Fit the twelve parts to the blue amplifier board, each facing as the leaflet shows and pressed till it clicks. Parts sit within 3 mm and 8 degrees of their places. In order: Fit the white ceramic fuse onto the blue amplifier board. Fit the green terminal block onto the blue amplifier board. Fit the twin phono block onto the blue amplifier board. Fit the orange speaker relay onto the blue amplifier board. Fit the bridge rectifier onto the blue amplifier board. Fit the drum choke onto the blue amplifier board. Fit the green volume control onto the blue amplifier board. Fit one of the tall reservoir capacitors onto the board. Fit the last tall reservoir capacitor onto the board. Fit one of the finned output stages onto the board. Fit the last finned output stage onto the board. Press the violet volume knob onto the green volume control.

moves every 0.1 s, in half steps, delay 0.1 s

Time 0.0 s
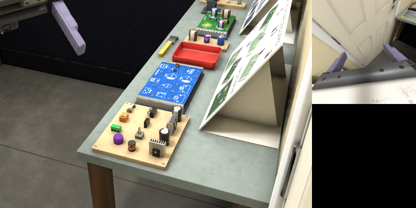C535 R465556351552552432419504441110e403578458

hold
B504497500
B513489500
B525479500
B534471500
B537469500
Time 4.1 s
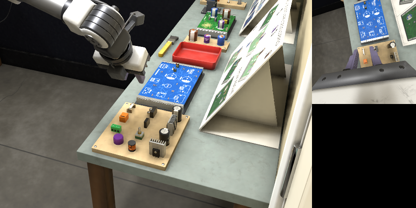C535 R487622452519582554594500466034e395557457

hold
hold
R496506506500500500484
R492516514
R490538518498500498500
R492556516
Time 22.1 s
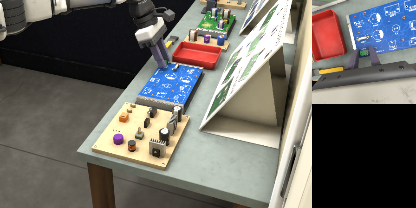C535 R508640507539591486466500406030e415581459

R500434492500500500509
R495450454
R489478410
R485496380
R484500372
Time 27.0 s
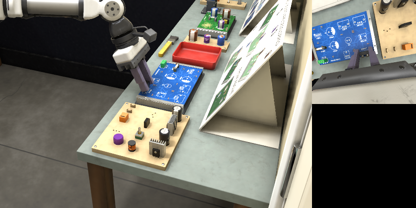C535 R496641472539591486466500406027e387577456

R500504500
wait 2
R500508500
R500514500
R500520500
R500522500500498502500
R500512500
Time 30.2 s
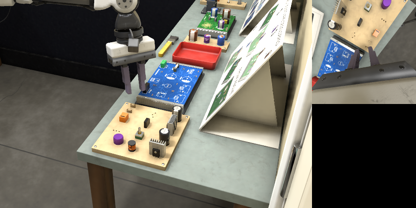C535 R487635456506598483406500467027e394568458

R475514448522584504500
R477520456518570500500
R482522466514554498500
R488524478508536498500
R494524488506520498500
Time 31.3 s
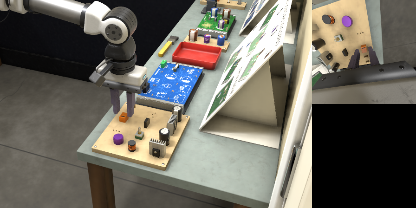C535 R481642444500600500406500534027e394566458

R500524500
R502516500
R500510502
R500504502e500510500
hold
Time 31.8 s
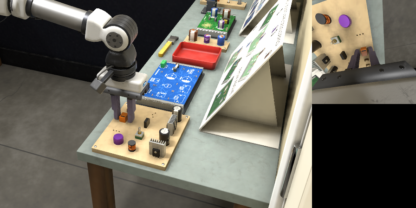C535 R481647444500600500406500534027e394568458

R500500500500500500473
hold
hold
hold
hold
hold
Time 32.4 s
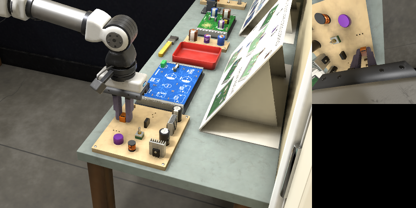C535 R481647444500600500406500534015e394569458

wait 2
R500488500
R502476500500498500500
R504466504500484500500
R508464510500464500500
R516472516500440500500
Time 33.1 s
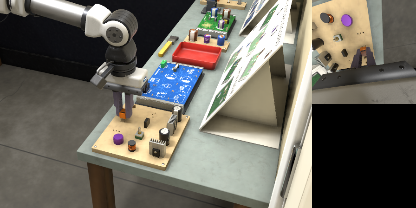C535 R481643444500600500405500530015e394567458

R522480520500422500500
R524488524498410500500
R524492528500404500500
R526494528500400498500
R526496528500400498500
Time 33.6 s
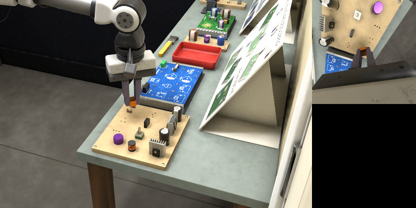C535 R487638449499600499407499463015e398564458

R526498526500400500500
R526500526500400500500e524506504
R526500526500400500500e524502502
R526500526500400500500e524500502
R526500528500400500500
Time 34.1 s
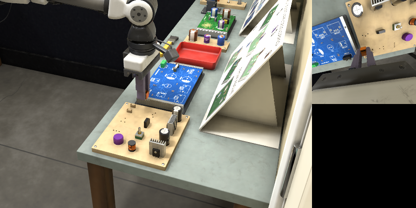C535 R494637456500600499470500404015e404564459

R526500526500400500500
R524504526500400500500
R526502526500402500500
R526504526500406500500
R524506524500412500500
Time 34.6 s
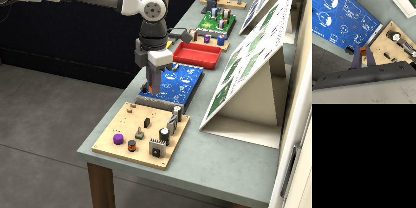C535 R500637463500600499555499417015e411564459

R518508520502426500500
R514508516502442500500
R510512510500462500500
R506514506500478500500
R502510502500490500500
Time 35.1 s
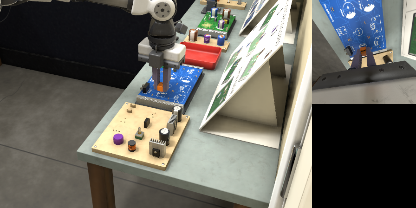C535 R505639468500600500592500462015e416564459

hold
hold
R500504500
R500508500500498502500
R500516500
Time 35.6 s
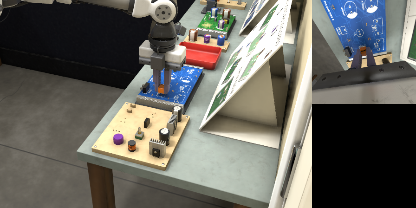C535 R505641468500600500594500466015e417565459

R500520500
hold
R500514500
hold
hold
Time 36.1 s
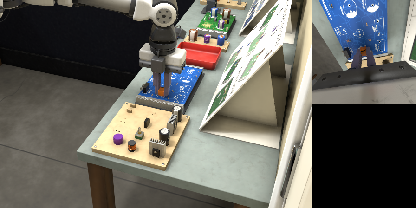C535 R505643468500600500594500467015e418566459

R500512500
R500516500
R500520500
R500518500
R500510500
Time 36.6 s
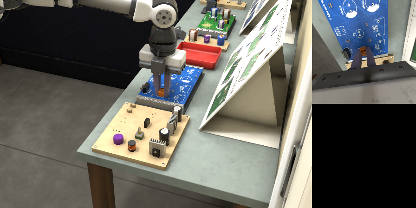C535 R505643468500600500594500467015e418566459

R500500500
R500498500
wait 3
R500500500500500500510
R500502500500500500508
hold
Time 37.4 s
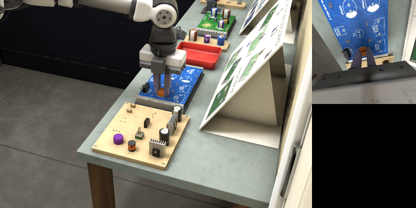C535 R505643468500600500594500467015e418566459

hold
hold
hold
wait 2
R500488500
R500474498
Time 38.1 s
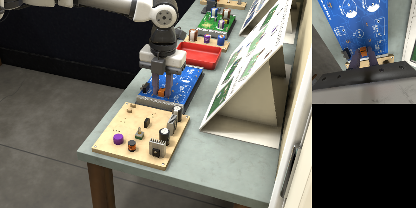C535 R505644468499600500594500467023e418566459

R498462490504500498500
R494460478510500496495
R483474450522500492500
R477488422534500490500e466458494
R471500408538502488500
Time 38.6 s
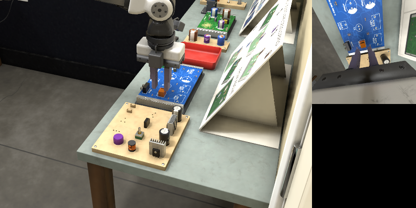C535 R504636463503600508594500467023e414559458

R473502410536502488500
R477508424532500488500
R481514438526500490500
R488520460516500494500
R494520478508500498500
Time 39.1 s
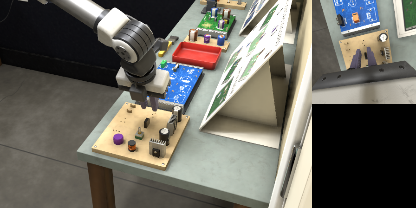C535 R497637443513592537594500466018e412552457

R498514492
hold
hold
hold
R500512502
R498524502
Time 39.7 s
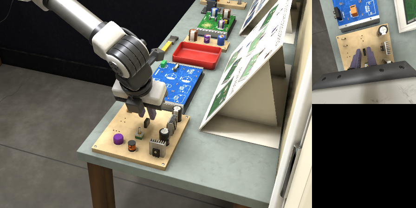C535 R496640440514591540594500466018e414553457

R498526500
R500518500
R500510500
hold
hold
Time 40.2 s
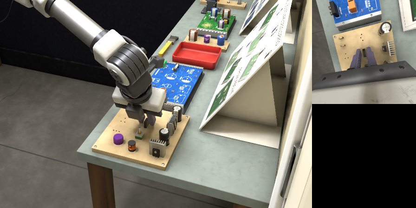C535 R496645440514591540594500466018e415556457

R500500500500500500482
hold
hold
R500502500
hold
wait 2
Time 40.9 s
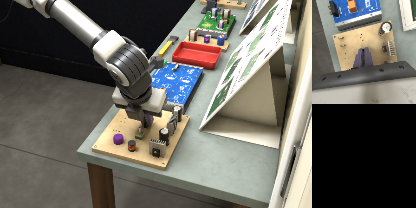C535 R496645440514591540594500466006e415556457

hold
R500488500
R502472502
R508456518
R518450538
R535456570
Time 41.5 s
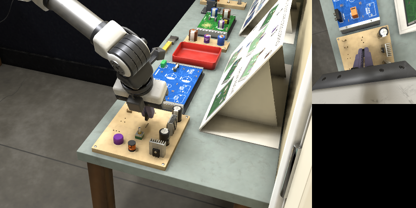C535 R497639442514591540594500466006e414553457

R549470597
R559486617
R566496625
R566500627
R566502627
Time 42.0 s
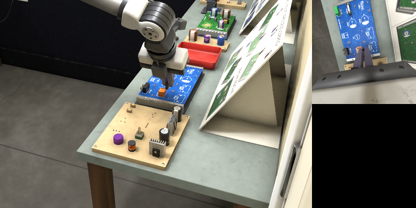C535 R511633469514591539594500466006e416553457

R561502621
R557506611
R547514591
R535522570
R523526544
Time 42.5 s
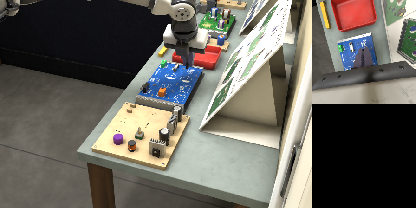C535 R526636498514591539594500466006e431563456

R512524522
R504516506
hold
hold
R500504500
R500510500
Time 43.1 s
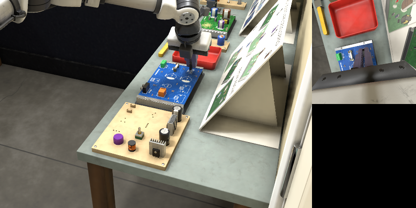C535 R528639500515590540594500466006e434566456

R500516500
R500516500
R500510500
hold
hold
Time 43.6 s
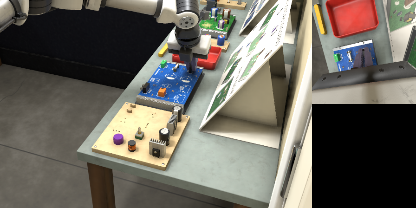C535 R528641500515590540594500466006e434567456

hold
R500508500
R500514500
R500520500
R500522500
R500512500
R500500500498500500500
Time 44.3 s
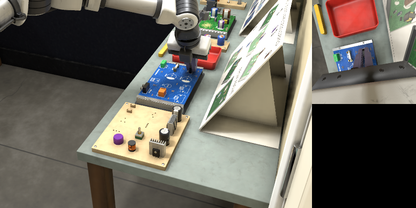C535 R528642500515590541594499466006e434568456

R500498500
hold
hold
R500500500
R500500500500500500510
R500502500500500500508
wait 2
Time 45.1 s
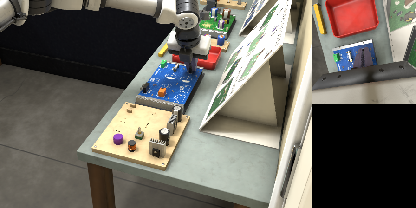C535 R528642500515590540594500466010e434568456

hold
hold
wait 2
R500486500
R500470498
R494458488
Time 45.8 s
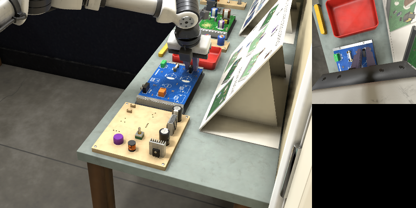C535 R528640500515590540594499466014e434567456

R486460470500500500515
R471474436
R459490406498500500500
R449498387
R445500381
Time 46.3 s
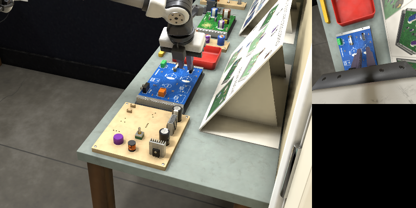C535 R521634486515590540594499466018e426560457

R445502379498500502500e462464498
R445502379
R443502379
R442502377
R445500379498500502500
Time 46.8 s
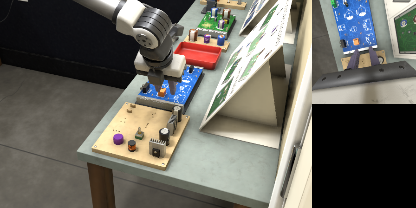C535 R506634455515591540594500466029e416552457

R445502379496500502500
R447504383
R449506391
R459514406
R467522426
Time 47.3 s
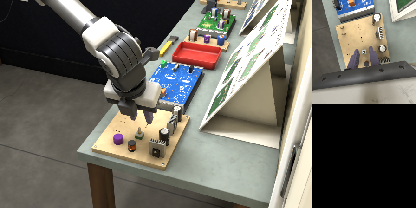C535 R492635426514591538594500466029e416549456

R479528454
R490524476
R496516490
hold
hold
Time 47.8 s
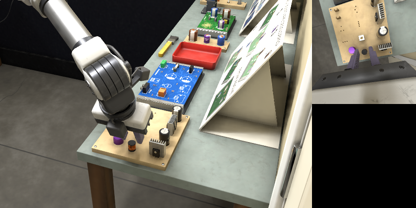C535 R488640418514591538594500466029e422553456

hold
R500512502e502500500
R498524502
R498528502
R500522500
R500512500
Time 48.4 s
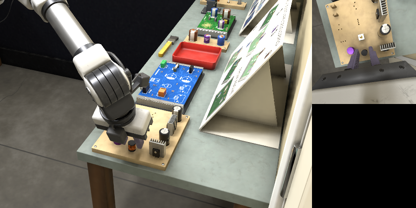C535 R488644418514591538594500466029e423554456

R500504500
hold
R500500500500500502471
R500502500
R500502500500500500500
hold
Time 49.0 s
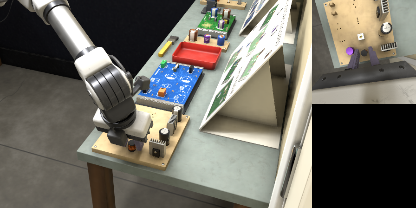C535 R488645418513592538594501466020e423556456

hold
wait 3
R500488500
R500474500
R498458506
R490450514
